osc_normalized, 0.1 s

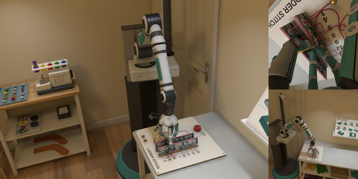R 589 50 78, 13 -6 -99, -25 96 -9, 12, tips 0 -14 146, 102 -33 138, 9 11 145, -9 11 146, -95 -30 143. Base. Camera 1838 -166 1095, -88 4 -48, 9 99 -9

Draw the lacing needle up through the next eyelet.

[0.000, 0.000, 0.000, 0.000, 0.000, 0.000, 0.81, 0.000, 0.000, 0.000, 0.000, 0.000, 0.000, 0.000, 0.000, 0.000, 0.000, 0.000, 0.000, 0.000, 0.000, 0.000, 0.000, 0.000, 0.000]
